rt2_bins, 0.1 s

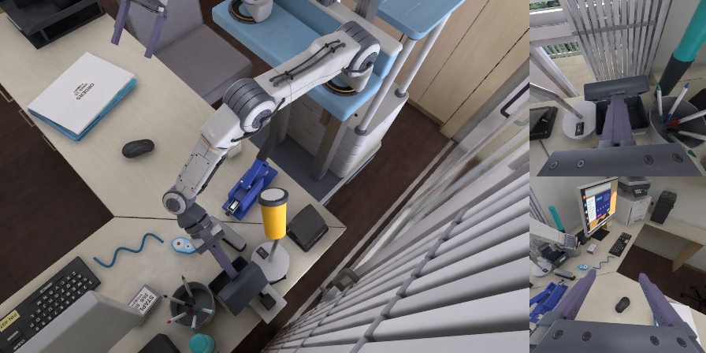R 674 -190 1219, 77 29 -57, 38 -92 5, 80. L 833 326 909, 6 82 -57, 100 -8 0, 0. Camera 940 487 1855, -35 -28 -89, -71 71 5

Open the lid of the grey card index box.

0 128 128 128 128 128 128 0 128 135 129 128 128 128 255
